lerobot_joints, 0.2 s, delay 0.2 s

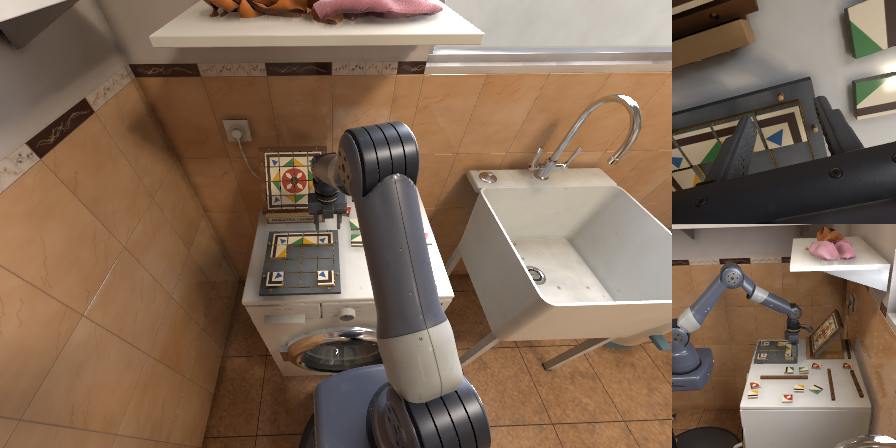R joints -11 53 68 0 58 14, 595 106 57, 0 0 -100, -5 -100 0, 56. Torso joints 538. Base. Camera 20 145 711, 66 -7 -75, -11 -99 0
{"j1.pos": -11.1, "j2.pos": 53.5, "j3.pos": 68.2, "j4.pos": 0.4, "j5.pos": 58.3, "j6.pos": 13.9, "grip.pos": 51, "t1.pos": 537.8, "forward.pos": 0.0, "left.pos": 0.0, "turn_left.pos": 0.0}

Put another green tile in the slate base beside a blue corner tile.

{"j1.pos": -0.9, "j2.pos": 57.4, "j3.pos": 61.6, "j4.pos": 0.1, "j5.pos": 60.8, "j6.pos": 3.1, "grip.pos": 51, "t1.pos": 537.7, "forward.pos": 0.0, "left.pos": 0.1, "turn_left.pos": 0.0}
